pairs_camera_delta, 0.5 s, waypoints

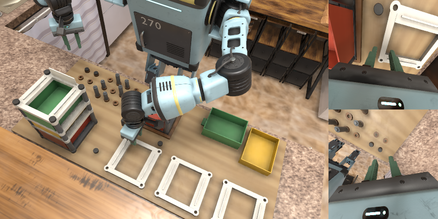R -364 -258 943, -5 55 83, -94 26 -23, 31. L -104 105 875, -5 55 83, -42 74 -52, 34. Base. Camera 845, 5 -55 -83

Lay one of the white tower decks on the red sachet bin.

R: position x=+0 y=+0 z=+0 | L: position x=-1 y=+16 z=+21 rotation rx=-0.4 ry=+0.1 rz=-0.1 | base forward=+0 left=+0 turn_left=+0.0
